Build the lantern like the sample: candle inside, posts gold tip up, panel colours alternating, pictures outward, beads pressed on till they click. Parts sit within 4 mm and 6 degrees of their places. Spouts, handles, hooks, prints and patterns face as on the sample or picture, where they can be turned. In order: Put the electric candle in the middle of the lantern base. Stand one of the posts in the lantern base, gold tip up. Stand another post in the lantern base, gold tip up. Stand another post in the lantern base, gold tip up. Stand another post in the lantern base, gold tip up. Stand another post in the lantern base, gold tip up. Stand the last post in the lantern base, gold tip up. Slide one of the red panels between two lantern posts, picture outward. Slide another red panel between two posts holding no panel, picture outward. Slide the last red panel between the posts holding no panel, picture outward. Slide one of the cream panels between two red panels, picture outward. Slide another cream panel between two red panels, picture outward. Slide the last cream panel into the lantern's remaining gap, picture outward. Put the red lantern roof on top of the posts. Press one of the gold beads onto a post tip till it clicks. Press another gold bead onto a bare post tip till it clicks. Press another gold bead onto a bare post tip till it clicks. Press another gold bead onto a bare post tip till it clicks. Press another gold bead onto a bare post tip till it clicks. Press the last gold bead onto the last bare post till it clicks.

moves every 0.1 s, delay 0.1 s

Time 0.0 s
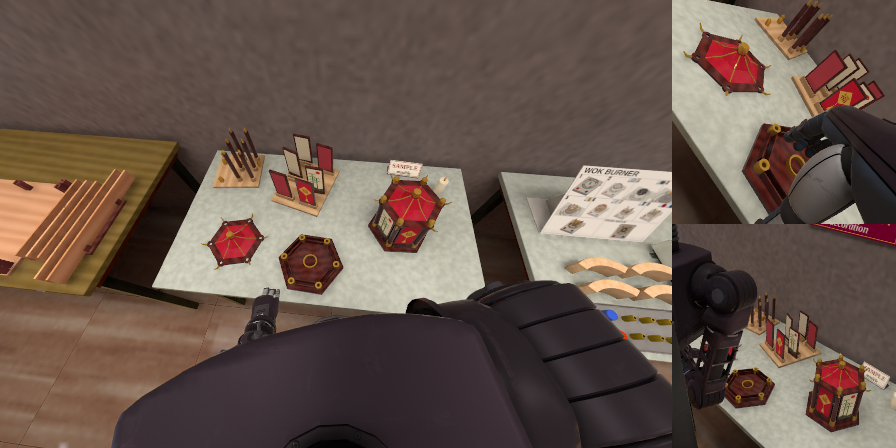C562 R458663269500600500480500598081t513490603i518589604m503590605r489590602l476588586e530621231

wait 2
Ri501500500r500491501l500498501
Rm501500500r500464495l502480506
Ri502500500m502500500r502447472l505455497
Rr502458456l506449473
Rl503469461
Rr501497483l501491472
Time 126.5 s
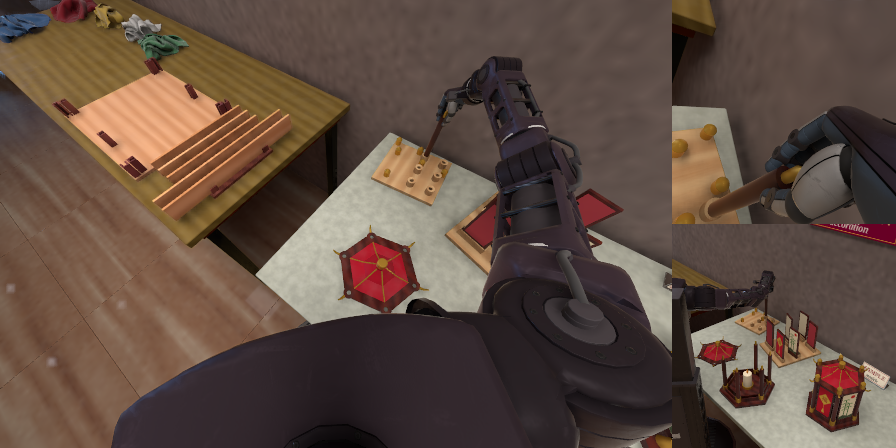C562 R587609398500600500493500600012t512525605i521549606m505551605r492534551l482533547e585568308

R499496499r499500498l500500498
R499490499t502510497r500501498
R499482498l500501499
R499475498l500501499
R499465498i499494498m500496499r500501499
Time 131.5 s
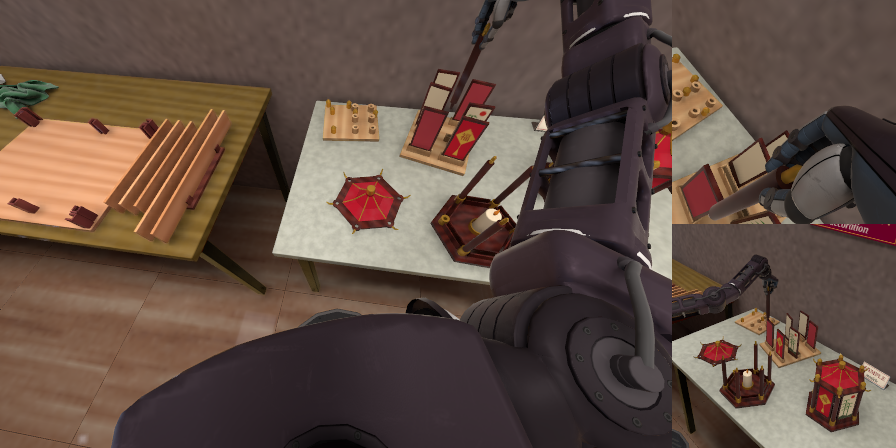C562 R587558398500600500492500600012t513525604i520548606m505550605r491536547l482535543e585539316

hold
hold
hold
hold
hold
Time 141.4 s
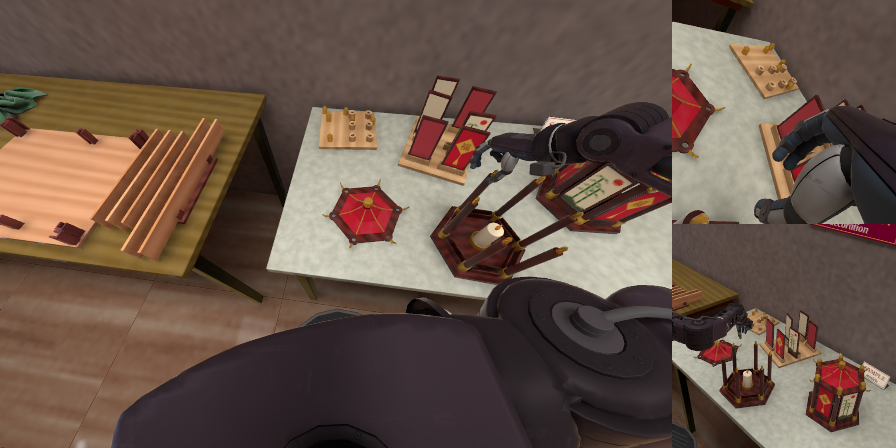C562 R587593333498600501463498593034t513516605i520562605m506563605r492534555l482533550e620538250

hold
hold
hold
R499499501
R500495503500503500500
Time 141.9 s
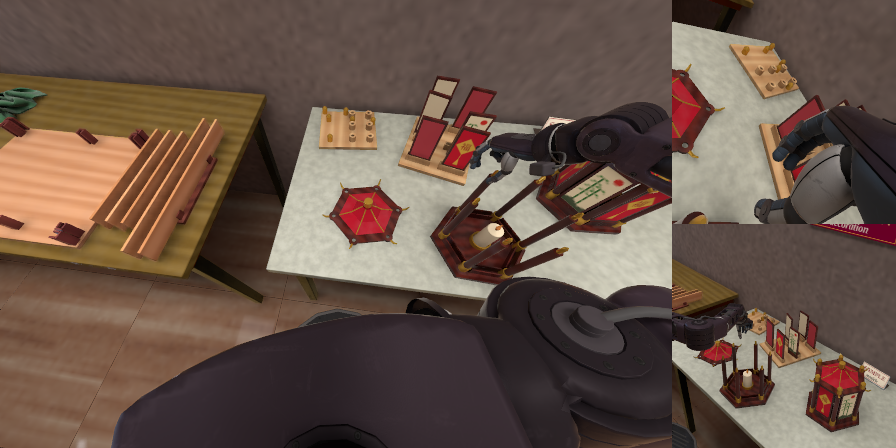C562 R587593333498600501463498593034t513516605i520562605m506563605r492534555l482533550e620538250

R502490508500506500500
R506490519500509499500
R510492530500513499500
R513498539499516500500
R515503545500519500500
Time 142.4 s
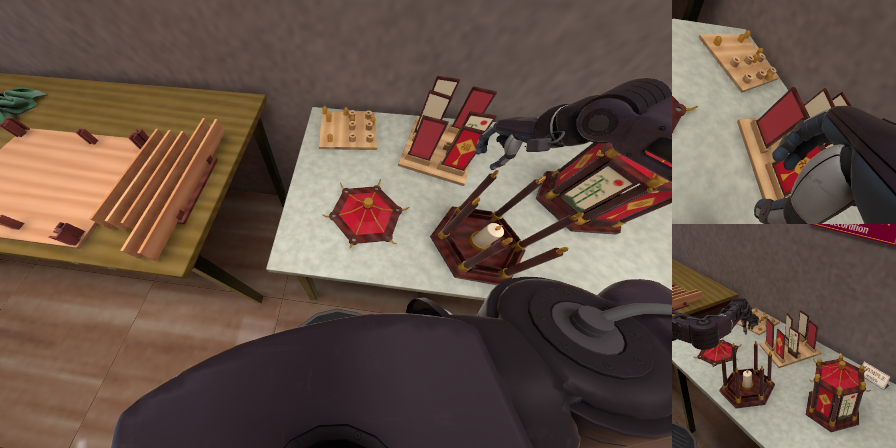C562 R591589342498600501478499598034t513516605i520562605m506563605r492534555l482533550e620540255

R516506547500519499500
R516507546500519499500
R517508546500520499500
R517509546500520499500
R515510544500519499500
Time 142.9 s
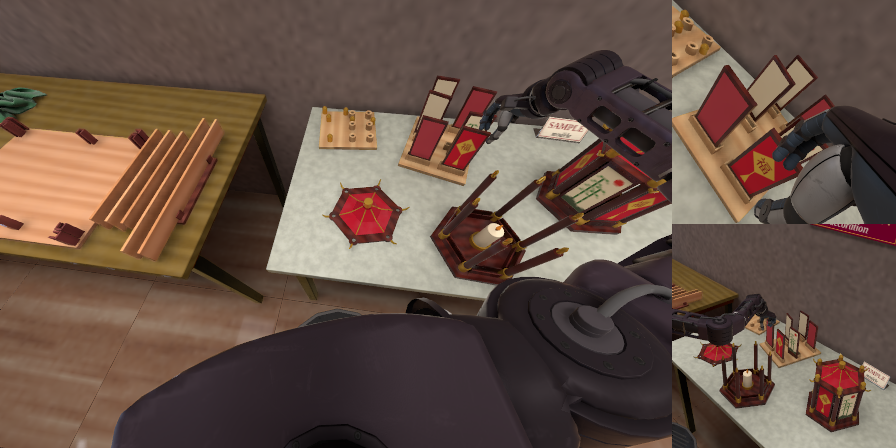C562 R600593365499600500512500599034t513516605i520562605m506563605r492534555l482533550e615548275

R514510540500517498500
R511510532500514498500
R508510523500511499500
R506509515501508499500
R504508509501505499500
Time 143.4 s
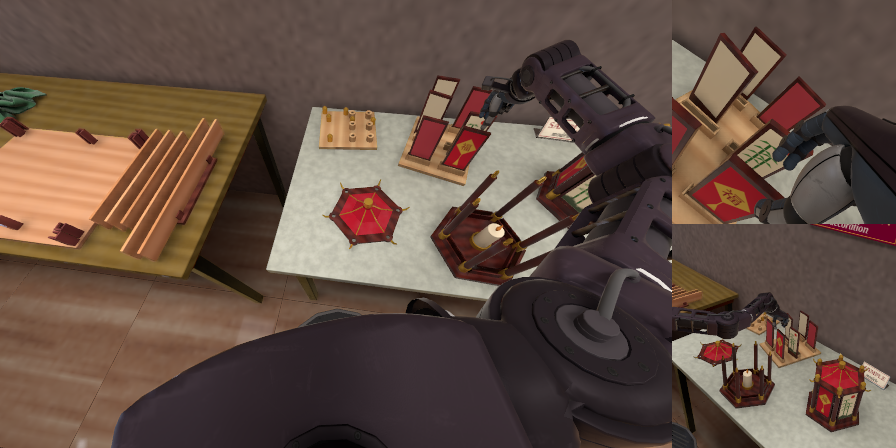C562 R606598382499600499536501593034t513516605i520562605m506563605r492534555l482533550e605555292

R501506504501503499500
R500504501500502500500
hold
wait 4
R499499498
hold
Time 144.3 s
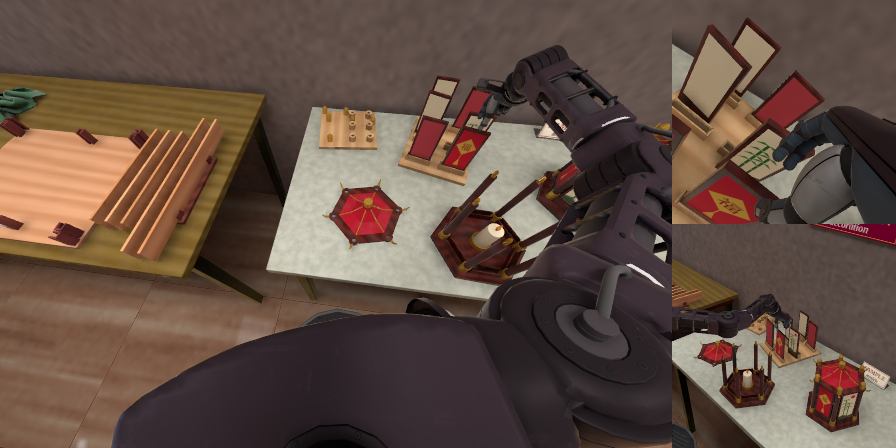C562 R607601384499600500540501592034t513516605i520562605m506563605r492534555l482533550e603557295

R499499498
hold
hold
R499505499t500505500i500496500m499495500
R499512499
R499518499t500505500i500496500m500495500e499503500
